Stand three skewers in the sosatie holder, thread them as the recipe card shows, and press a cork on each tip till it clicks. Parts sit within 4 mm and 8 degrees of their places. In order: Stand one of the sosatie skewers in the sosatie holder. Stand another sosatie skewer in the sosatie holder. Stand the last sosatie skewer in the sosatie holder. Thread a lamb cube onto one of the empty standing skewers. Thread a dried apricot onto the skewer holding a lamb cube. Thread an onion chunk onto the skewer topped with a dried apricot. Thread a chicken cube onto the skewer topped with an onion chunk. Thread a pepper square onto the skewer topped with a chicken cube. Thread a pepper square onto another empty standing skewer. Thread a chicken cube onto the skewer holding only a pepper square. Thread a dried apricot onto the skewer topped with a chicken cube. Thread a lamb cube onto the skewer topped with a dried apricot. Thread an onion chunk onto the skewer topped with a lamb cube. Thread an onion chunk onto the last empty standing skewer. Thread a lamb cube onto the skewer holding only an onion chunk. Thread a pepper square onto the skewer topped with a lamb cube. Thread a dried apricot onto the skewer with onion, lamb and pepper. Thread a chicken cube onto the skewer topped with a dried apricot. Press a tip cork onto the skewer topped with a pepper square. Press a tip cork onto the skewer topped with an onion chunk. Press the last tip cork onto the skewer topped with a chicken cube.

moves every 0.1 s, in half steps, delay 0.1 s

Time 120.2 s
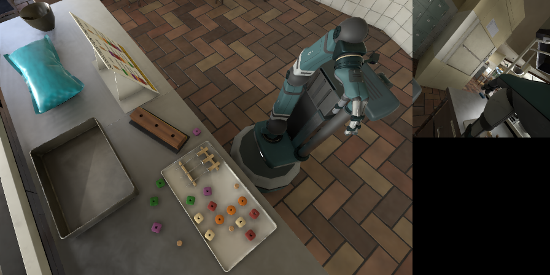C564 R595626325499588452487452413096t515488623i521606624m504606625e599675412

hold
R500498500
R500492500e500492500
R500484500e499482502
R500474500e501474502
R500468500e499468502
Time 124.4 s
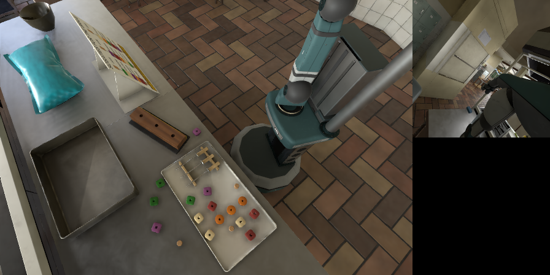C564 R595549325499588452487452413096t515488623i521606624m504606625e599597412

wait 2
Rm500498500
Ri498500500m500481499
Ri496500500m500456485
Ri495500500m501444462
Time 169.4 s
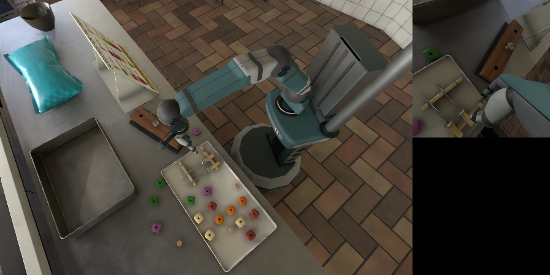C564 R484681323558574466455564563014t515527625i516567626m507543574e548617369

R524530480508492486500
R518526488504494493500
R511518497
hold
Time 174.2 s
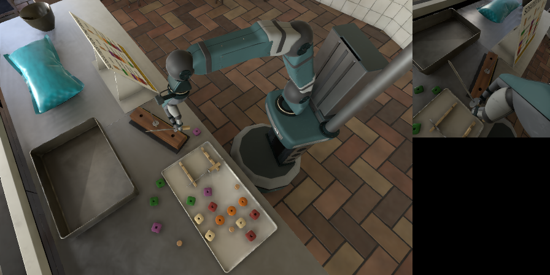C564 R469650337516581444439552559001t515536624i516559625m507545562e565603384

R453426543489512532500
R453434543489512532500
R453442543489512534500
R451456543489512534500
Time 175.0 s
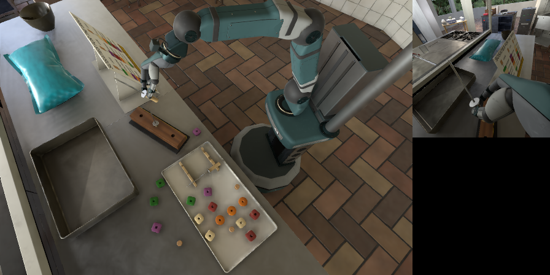C564 R447629354469568434429530564001t515536624i516559625m507545562e572600390

R451552543493510533500
R453576541493510531500
R461592537494508529500
R464602534495508526500
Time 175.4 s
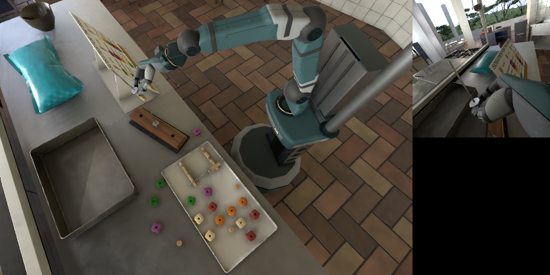C564 R437638361452557433428518567001t515536624i516559625m507545562e572599392

R464606532496506524500
R467604530496506524500
R469600529496506524500
R475588524497504520500
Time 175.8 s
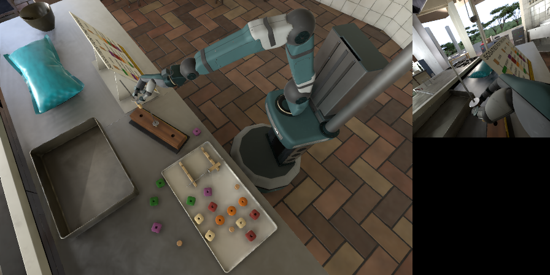C564 R429662368438543434429506570001t515536624i516559625m507545562e561604392

R481574518498504514500
R489552511498502508500
R494532507
R499516504
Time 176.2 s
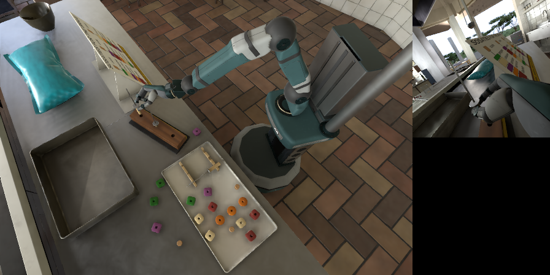C564 R425674371434537435430500572001t515536624i516559625m507545562e553608391

R499506502
hold
R500500500500500500500
hold
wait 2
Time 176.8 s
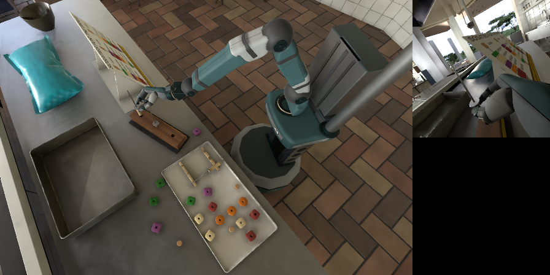C564 R425677371433537435430500572001t515536624i516559625m507545562e552609391

R499506502
R497512503502500501500
R498516501
R500516500
R500514500
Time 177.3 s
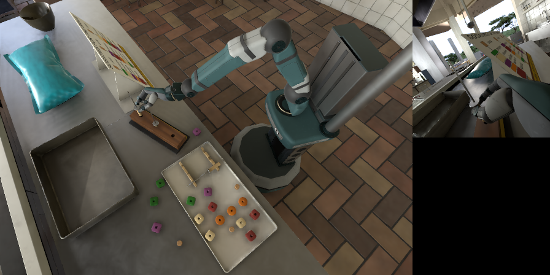C564 R424679371433537435430500572001t515536624i516559625m507545562e551610391

R499512502
R499508502
R500504500
hold
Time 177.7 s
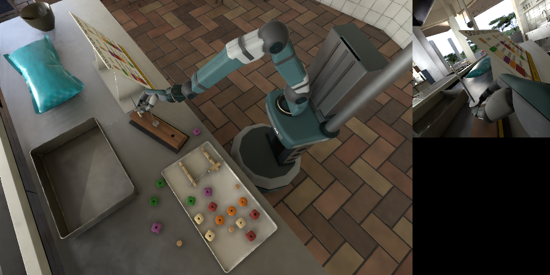C564 R424681371433537436431500572001t515536624i516559625m507545562e549610391

hold
hold
R502510501
R502518501
R500524500
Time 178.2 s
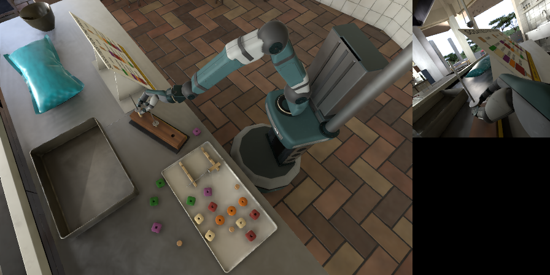C564 R424683371433537436430500572001t515536624i516559625m507545562e549611391

R500524500
R500524500
R500520500
R500510500
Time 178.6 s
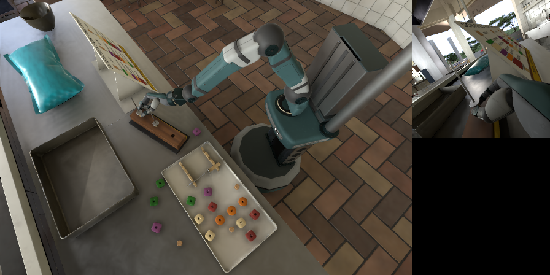C564 R424688371433537436430500572001t515536624i516559625m507545562e546613391

Rt502515495i503484494
hold
hold
Rt501508498i501492498
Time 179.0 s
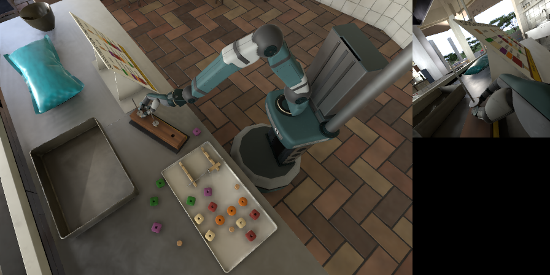C564 R424689371433537436430500572001t515536624i516559625m507545562e546613391

Rt500501500i499500500
Rt500498500i499502500
Rt500496500i499504500
Rt500492500i500507500m500500502
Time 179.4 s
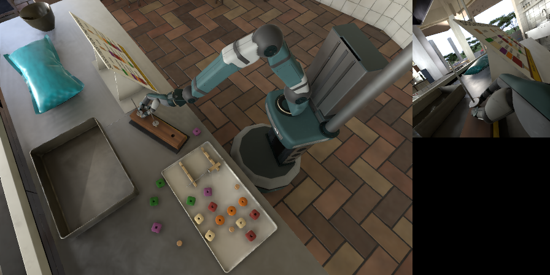C564 R424688371433537436430500572004t515534624i515561626m507545562e546613391

Rt500492500i500507500m500499507
Rt500495500i500504500m500499505
Rm500498505
Rm499500505
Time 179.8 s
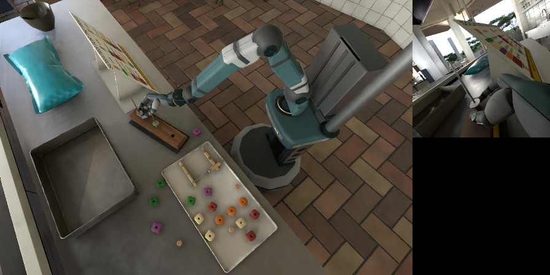C564 R424688371433537436430500572014t515527624i515568626m507544568e546613391

Rm499500505
Rm500501504
Rm500500502
Rm500500502
hold
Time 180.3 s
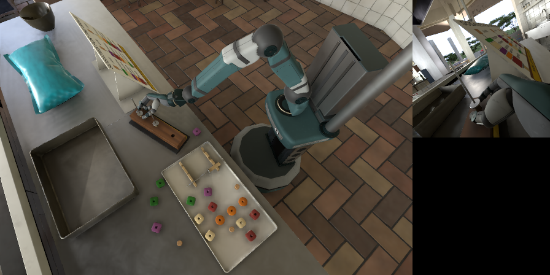C564 R424688371433537436430500572014t515526624i515568626m506543574e546613391

R505500505
R515498514500502500500
R527490522501504498500
R537478525501504496500
R538458514500502492500
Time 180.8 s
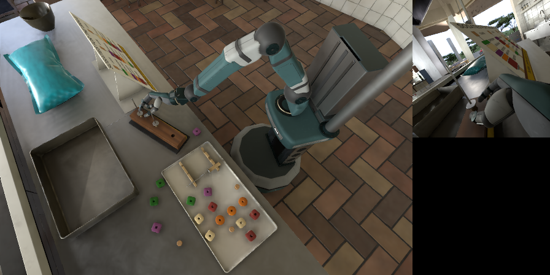C564 R428687375432538437432500573014t515526624i515568626m506543574e550610392

R530434496501498488500
R527412478501496482500
R526400472501494480500
R527394468502494478500
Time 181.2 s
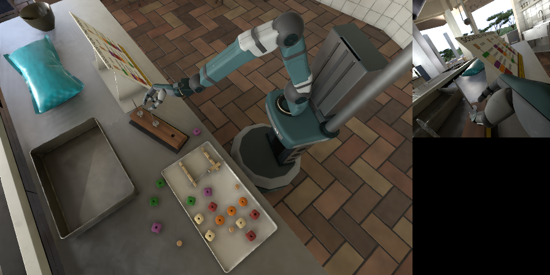C564 R435672373437545436431507572014t515526624i515568626m506543574e565602393

R527394468502494478500
R528396466502494476500
R531398461503492474500
R537410456504490470500
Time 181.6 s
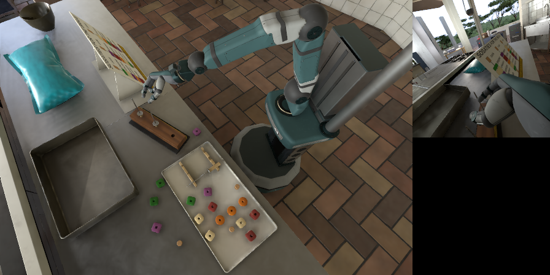C564 R441653368446554435430516570014t515526624i515568626m506543574e575599393

R540426453505490466500
R543446450508488465500
R544470446508488465500
R542492445508488465500
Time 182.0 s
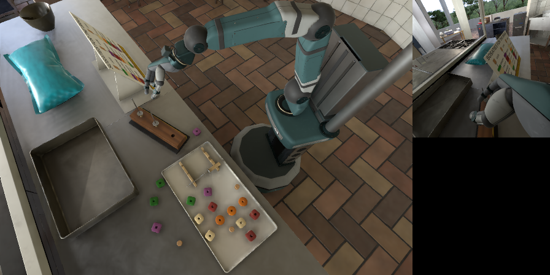C564 R450638359465566434431529566014t515526624i515568626m506543574e577598392

R542512443508488465500
R542530443509488465500
R542542443509488465500
R542554443510488463500
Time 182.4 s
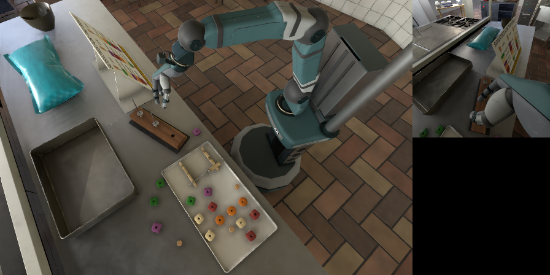C564 R460639348488576436434542563014t515526624i515568626m506543574e573600389

R542562445512486464500
R542566445513486466500
R542566445513486466500
R542566445513486466500
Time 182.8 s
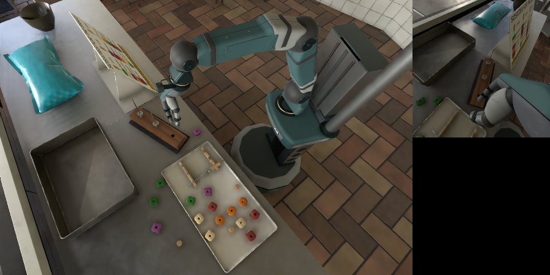C564 R471653336517581444442554561014t515526624i515568626m506543574e563604382

R540564445515486469500
R541564447515488469500
R543564448517488469500
R543566448517486469500
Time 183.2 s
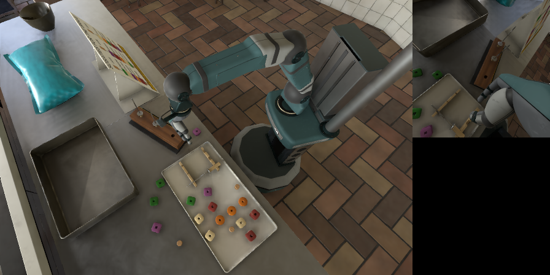C564 R481666325540580455450561562014t515526624i515568626m506543574e555610373

R541566447517484469500
R539566455516486473500
R537564464511490482500
R529552479507492489500
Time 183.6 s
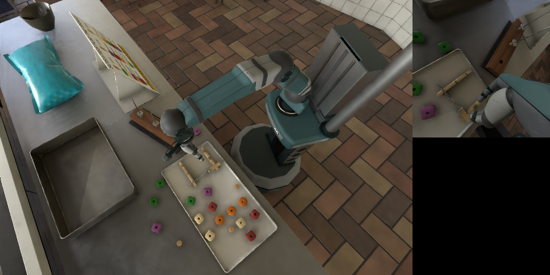C564 R489679315558575468455563564014t515526624i515568626m506543574e550617365

R519534491
R509520496501498498500
R504508499
R502504501
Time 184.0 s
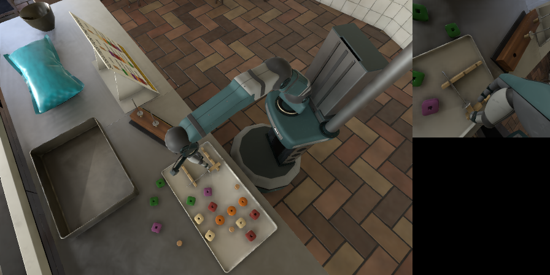C564 R494687312563572473456563564014t515526624i515568626m506543574e549619362

R500502500
hold
hold
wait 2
R507510496500498500500t500503499i500496499
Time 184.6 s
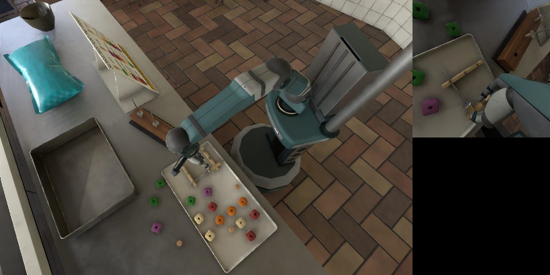C564 R494687312563573473456563564014t515526624i515568626m506543574e549619362

R517522492t501507498i501492498m500500498
R521530491500498500500t500503499i500497499m500501500
R519530493500498500500t500505499i500495499m500500498
R514526494500498500500t501508498i501493498m500500497
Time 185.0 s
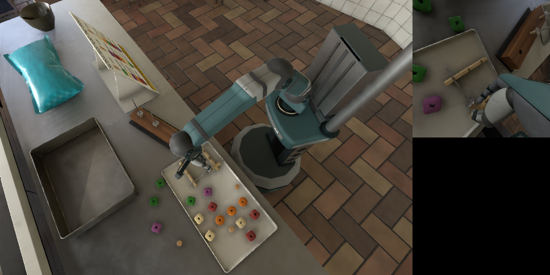C564 R497691311563573474455562564007t516531623i516562624m506543573e550618361

R512520495500498500500t501509498i501491498
R507512498t499495502i499505502m500500502
Rt499491503i498509503m500500502
Rt499490502i498510502m500500502
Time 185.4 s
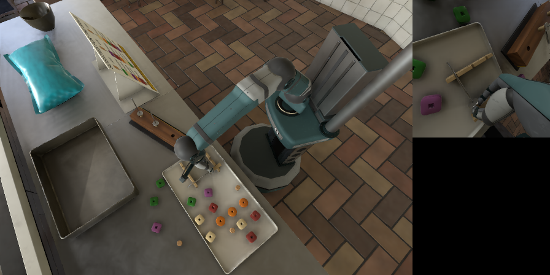C564 R500696310564573475454562563004t516533623i516561625m506543572e551618360

Rt500496501i500503500m500500501
Rt500506500i501494500
R500500500i500495500m500500501
Rt500507500i500494500
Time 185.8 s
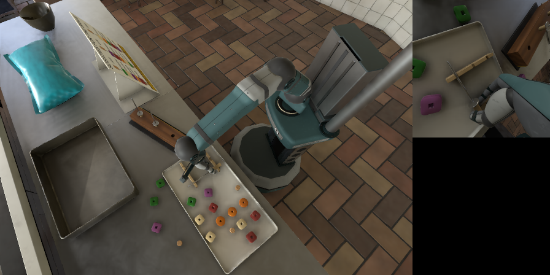C564 R500696310564573475454562563011t515528625i515565626m506543574e551618360

Rt500506500i501494500
Rt500501500i501494500
Rt501506498i501494498
Rt501512495i501489495m500500497
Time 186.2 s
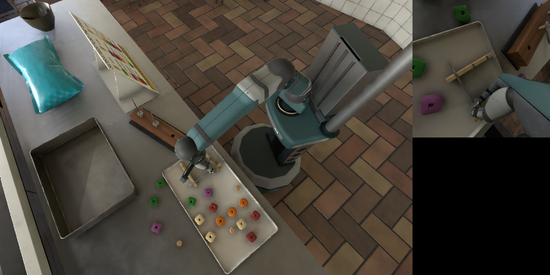C564 R500696310564573475454562563003t515534625i516559626m506543574e551618360

Rt502517493i503485493
Ri503486494m500500497
Rt502516495i503485495m500500497
Rt501515495m500500497
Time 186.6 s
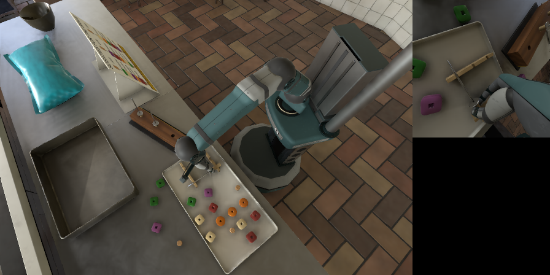C564 R500696310564573475454562563000t515536624i517558625m506543571e551618360

Rm500500497
R500498500
R500486500m500500497
R500472500499500502500
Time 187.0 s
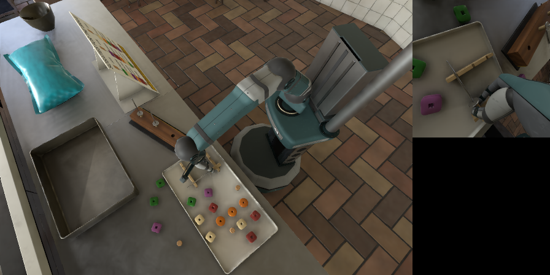C564 R500696310564573475454562563000t515536624i517559626m507543568e551618360

R496460505496500505500
R493454511494502509500t502510498i500489496m500500497
R487464517490504514500
R482478522486506519500t503510497m500501498
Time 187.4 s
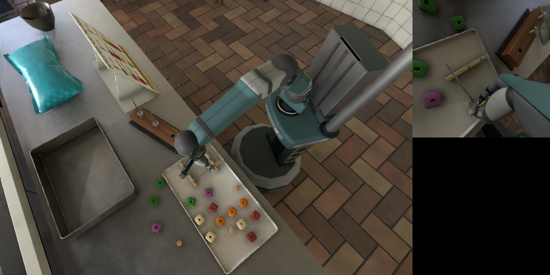C564 R499688311561574472453562562000t515536624i517559626m507544565e554615363

R479488525483506522500m500501499
R478488527483506524500
R478488527482508526500t501512496i502488496m500501499
R476488529482510528500
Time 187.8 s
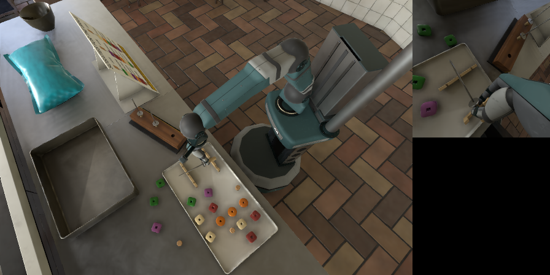C564 R494685316548579461445561557001t516535624i516558626m507544563e560608371

R475486531481508530500t501513496i502487495
R474486534481508532500t501515495i502485494
R472488534481508532500i503485494
R472490534483510533500
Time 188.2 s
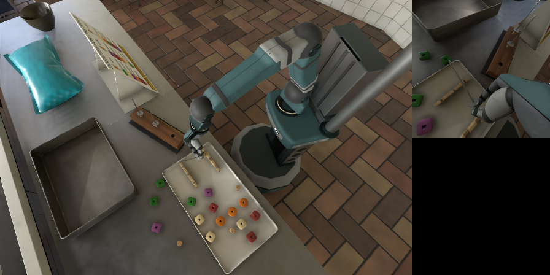C564 R488682321528581448436556553001t516535624i516558625m507545562e569602379

R472490534483508533500
R472488534483508533500
R472488534483508533500
R472490534485510533500
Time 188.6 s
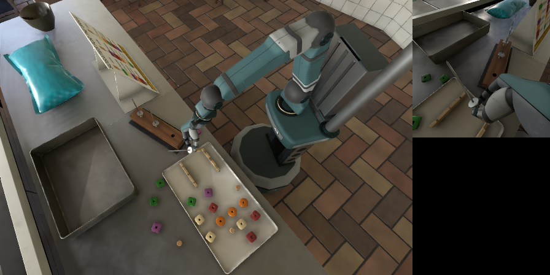C564 R481680327505577437427546550001t516535624i517558625m507545562e577599385

R474490534485508533500t502514495i501487495
R472490534484508535500t502512496i501488496
R472490534486508536500t501508498i500493498
R472492534487508534500t501509497i501491497
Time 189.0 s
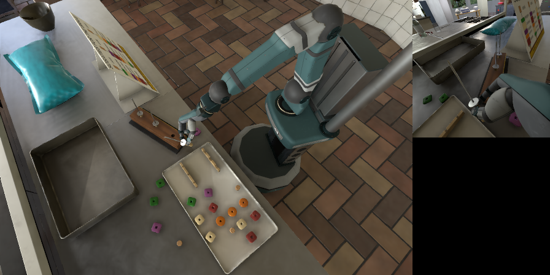C564 R474677334480567428420531551001t516535624i516558625m507545562e583597390

R470492533487508534500t502510497
R470492533486508536500t502512496i502488496
R471492531488508536500t501513496i502487495
R473492532489508534500t501515495i502485494
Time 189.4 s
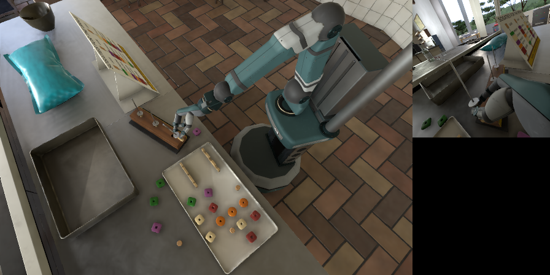C564 R467675340461552424417515553002t516536624i516558625m507545562e582597390

R476496529490508530500i503485494
R479502523491506525500
R486512515495504517500
R494518509
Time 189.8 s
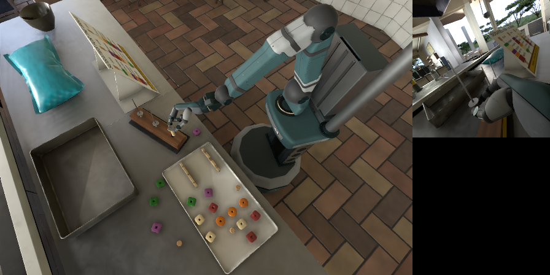C564 R463673345449539423417503556001t516536624i516558625m507545562e578598390

R499516504
R499508502t502511497i501490497
R500504500499500502500t501507498i500494498
Rm500500501
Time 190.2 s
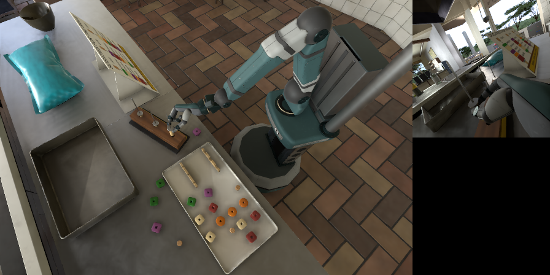C564 R462676346447537423418500557002t516535624i517558625m507545562e575599389

R500500500
hold
hold
hold
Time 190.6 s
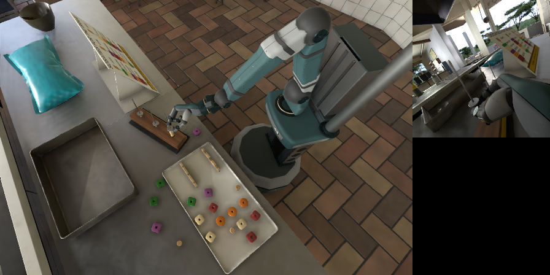C564 R462676346447536423418500557002t516535624i516559625m507545563e575599389

R499506504502500501500
R500512506
R501516504504500501500
R501516502
R499516502
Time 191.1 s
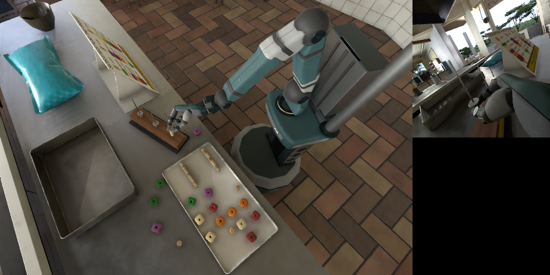C564 R462678347447537424418498557002t516535624i516559625m507545563e573599389

R499514502
hold
R500504500
hold
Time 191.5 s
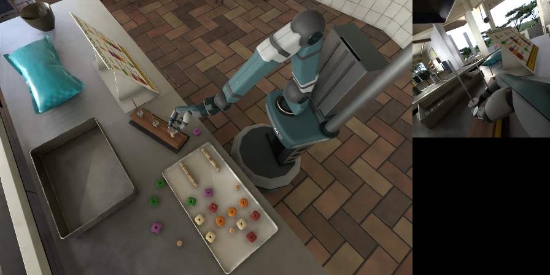C564 R462681347447538424418498557002t516535624i516559625m507545563e571600388

hold
hold
R500508500
R500518500
